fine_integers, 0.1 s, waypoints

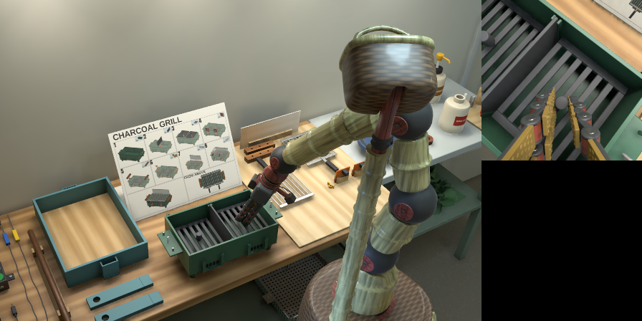R 428 124 945, 33 18 -93, 52 -85 2, 17. Base. Camera -554 1023 2216, 59 -52 -62, -63 -77 5
42835,12385,94450,-28936,-8168,-5737,1679,0,0,0

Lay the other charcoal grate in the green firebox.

42749,12386,93385,-28932,-8169,-5753,0,-36,-74,-1
